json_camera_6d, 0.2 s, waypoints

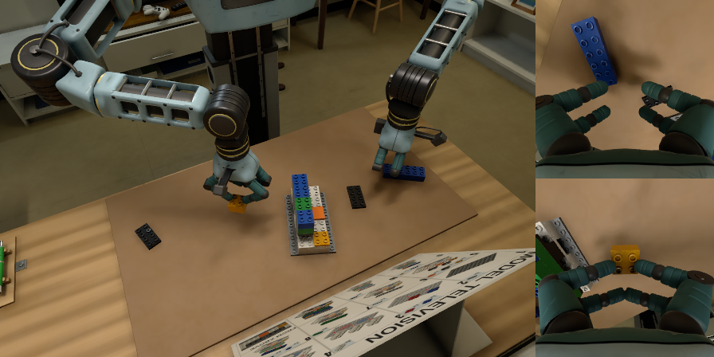R -55 37 744, 5 66 75, -97 -16 20, 19, tips 19 -17 110, 19 18 110, -19 6 104, -19 -6 104. L 279 -29 824, 5 66 75, -44 69 -57, 36, tips 19 26 110, 19 -26 111, -19 -26 111, -19 26 111. Base. Camera 682, -5 -66 -75
{"right": {"position": [-0.055, 0.037, 0.744], "rotation": [-0.255, 0.735, -0.628, -0.966, -0.161, 0.204], "gripper": 0.019, "thumb": [0.019, -0.017, 0.110], "index": [0.019, 0.018, 0.110], "middle": [-0.019, 0.006, 0.104], "ring": [-0.019, -0.006, 0.104]}, "left": {"position": [0.279, -0.029, 0.824], "rotation": [0.897, 0.304, -0.321, -0.439, 0.691, -0.575], "gripper": 0.036, "thumb": [0.019, 0.026, 0.110], "index": [0.019, -0.026, 0.111], "middle": [-0.019, -0.026, 0.111], "ring": [-0.019, 0.026, 0.111]}, "base": [0.000, 0.000, 0.000]}

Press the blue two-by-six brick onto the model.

{"right": {"position": [0.008, -0.005, 0.743], "rotation": [-0.096, 0.754, -0.649, -0.994, -0.042, 0.098], "gripper": 0.005, "thumb": [0.019, -0.007, 0.104], "index": [0.019, 0.003, 0.100], "middle": [-0.019, 0.005, 0.103], "ring": [-0.019, -0.005, 0.103]}, "left": {"position": [0.325, -0.031, 0.852], "rotation": [0.974, 0.136, -0.179, -0.220, 0.743, -0.632], "gripper": 0.036, "thumb": [0.019, 0.026, 0.110], "index": [0.019, -0.027, 0.111], "middle": [-0.019, -0.026, 0.111], "ring": [-0.019, 0.026, 0.110]}, "base": [0.000, 0.000, 0.000]}
